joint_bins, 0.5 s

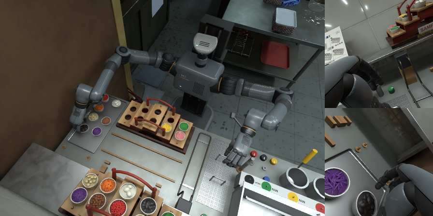R joints 94 78 -87 77 92 -55 9, 717 -420 841, 5 -17 -98, 98 18 2, 39, tips 17 8 124, 27 83 125, 6 44 75, -13 40 67. L joints 130 118 -105 108 -88 50 -145, 551 346 980, 44 -19 -88, -89 -21 -41, 36, tips 17 -20 124, 26 -73 125, 6 -73 125, -15 -73 121. Torso joints 347. Base. Camera 980 220 1869, -49 -25 -84, -49 87 3

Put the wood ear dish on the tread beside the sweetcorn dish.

118 131 126 137 121 139 136 89 128 130 128 128 126 128 128 128 128 128 128 128 128 128 128 128 128 128 128 96 128 128 128 128 128 128 128 128 128 128 128 128 128 128 128 128
